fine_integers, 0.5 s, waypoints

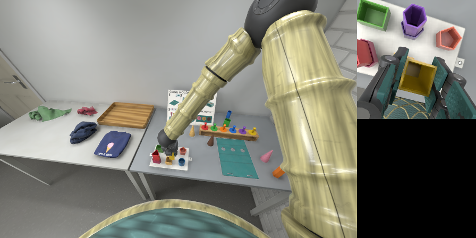R 539 107 938, 33 0 -94, 1 -100 1, 33. Base. Camera 133 12 1569, 74 10 -66, 13 -99 0
53927,10668,93785,30947,179,5205,3329,0,0,0

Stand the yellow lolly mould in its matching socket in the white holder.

53516,12853,92615,31008,142,5210,2564,8,0,0
